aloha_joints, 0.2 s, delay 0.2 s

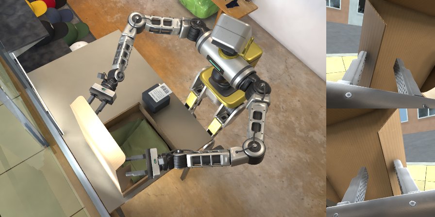R joints 100 39 -112 82 -36 -20 -42, 701 -133 320, 89 46 0, 46 -89 0, 45. L joints 97 44 -108 81 -48 -14 -34, 703 168 319, 89 -46 -1, -46 -89 0, 48. Torso joints 454. Base. Camera 825 475 1403, -32 -36 -88, -81 59 5
[1.690, 0.760, -1.880, 1.411, -0.832, -0.248, -0.601, 0.43, 1.739, 0.681, -1.958, 1.439, -0.635, -0.347, -0.731, 0.41, 0.454, 0.000, 0.000, 0.000]

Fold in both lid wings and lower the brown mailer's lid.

[1.647, 0.786, -1.811, 1.441, -0.914, -0.203, -0.567, 0.43, 1.715, 0.705, -1.918, 1.466, -0.696, -0.316, -0.710, 0.44, 0.454, 0.000, 0.000, 0.000]
